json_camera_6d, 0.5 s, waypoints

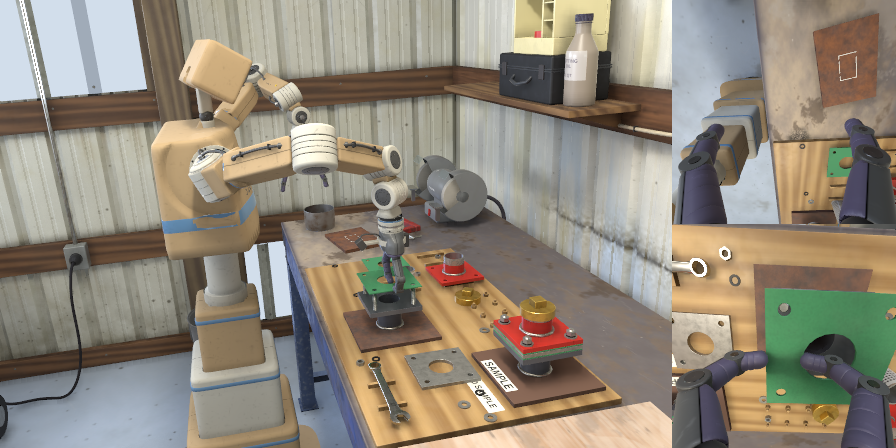R 138 153 1403, 7 95 32, -20 -30 93, 31, tips 0 -24 130, 0 23 131. L -107 -131 1993, 6 95 31, 98 -12 16, 126, tips 0 75 146, 0 -74 147. Base. Camera 740, -7 -95 -32
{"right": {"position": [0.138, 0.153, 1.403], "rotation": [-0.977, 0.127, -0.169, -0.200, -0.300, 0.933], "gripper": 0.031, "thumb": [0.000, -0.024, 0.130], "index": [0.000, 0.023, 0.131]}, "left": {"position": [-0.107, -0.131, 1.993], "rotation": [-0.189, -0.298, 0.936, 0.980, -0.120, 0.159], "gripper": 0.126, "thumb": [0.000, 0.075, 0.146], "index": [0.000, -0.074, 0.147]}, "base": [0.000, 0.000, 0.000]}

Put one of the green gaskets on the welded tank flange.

{"right": {"position": [0.138, 0.160, 1.404], "rotation": [-0.978, 0.121, -0.171, -0.201, -0.311, 0.929], "gripper": 0.016, "thumb": [0.000, -0.009, 0.122], "index": [0.000, 0.000, 0.117]}, "left": {"position": [-0.107, -0.131, 1.993], "rotation": [-0.189, -0.297, 0.936, 0.980, -0.120, 0.159], "gripper": 0.126, "thumb": [0.000, 0.075, 0.146], "index": [0.000, -0.074, 0.147]}, "base": [0.000, 0.000, 0.000]}
